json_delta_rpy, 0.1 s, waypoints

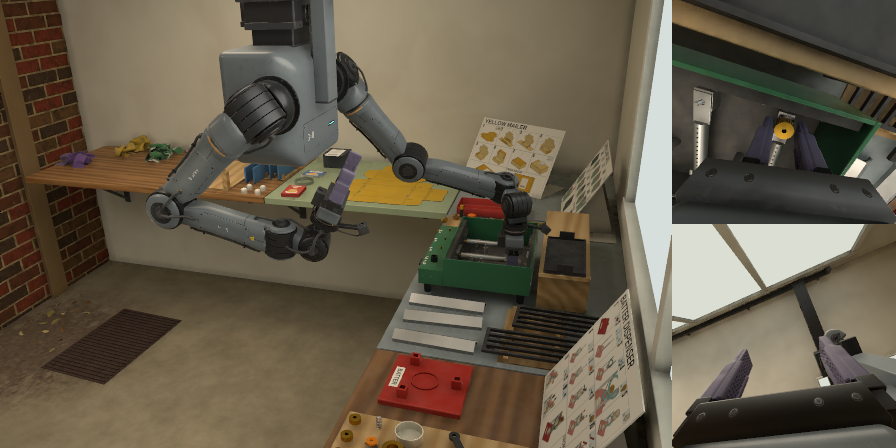R 233 -201 543, 45 2 89, -19 98 7, 94. L 539 327 83, 0 0 -100, 12 -99 0, 31. Base. Camera 666 -1397 932, -34 86 -38, 94 35 -5

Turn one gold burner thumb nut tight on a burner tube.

{"right": {"position": {"x": 0.0, "y": 0.0, "z": 0.2}, "rotation": {"roll": -0.3, "pitch": 0.4, "yaw": 0.5}}, "left": {"position": {"x": 0.7, "y": 0.2, "z": 0.3}, "rotation": {"roll": 0.1, "pitch": -0.1, "yaw": 36.6}, "grip": 0.34}, "base": {"forward": -0.3, "left": 0.3, "turn_left": 0.0}}
